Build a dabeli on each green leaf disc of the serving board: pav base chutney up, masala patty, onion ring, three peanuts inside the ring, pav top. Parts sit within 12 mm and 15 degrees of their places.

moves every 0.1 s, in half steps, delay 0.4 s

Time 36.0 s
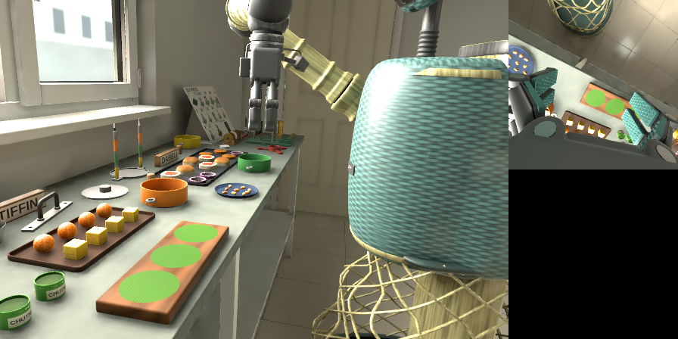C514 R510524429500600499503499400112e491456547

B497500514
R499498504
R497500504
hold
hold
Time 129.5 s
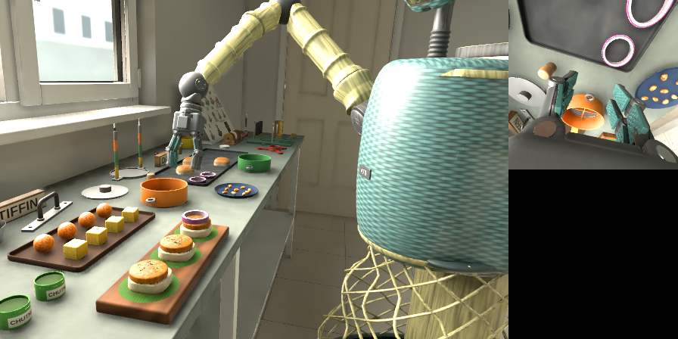C514 R451565516493594467598500478062e524439602

hold
R500500498
hold
hold
hold
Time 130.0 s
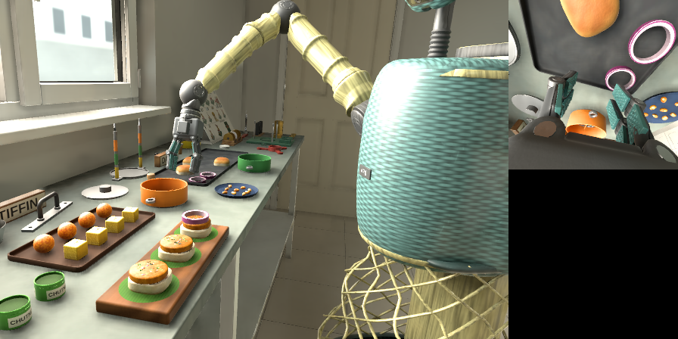C514 R449570525492593465598500478063e525446612

R500508500
R500518500
R500522500
R498520500
R498514500
R496506501
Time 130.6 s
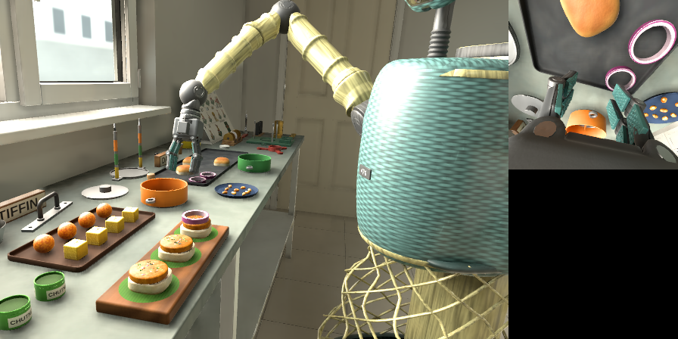C514 R449570525492593465598500478062e525446612

R489502504
R483500505
R483500505
R485498503
R489498502
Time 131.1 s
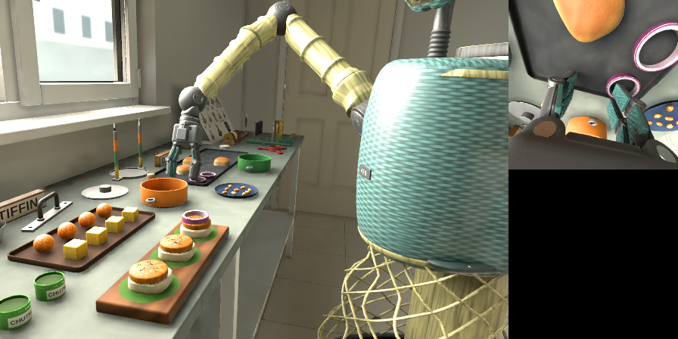C514 R448575525492593465597500478063e522448611

R494498501
R500494500
R506486499
R514480501506500499500
R522478501513500497500
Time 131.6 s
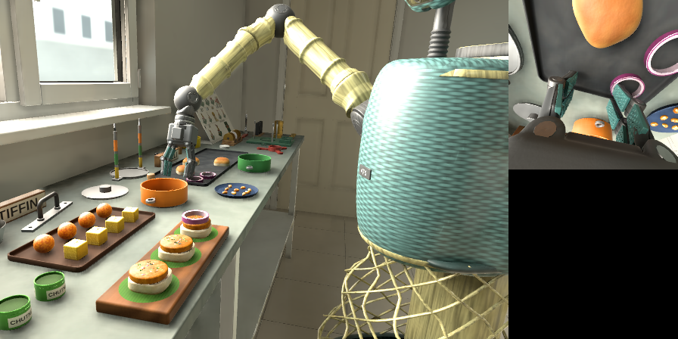C514 R444575527492593465598500478062e520450611

R531482498522500494500
R537486497530500494500e508424404
R539492500534500493500
R535496499534500493500
R526498501528500493500
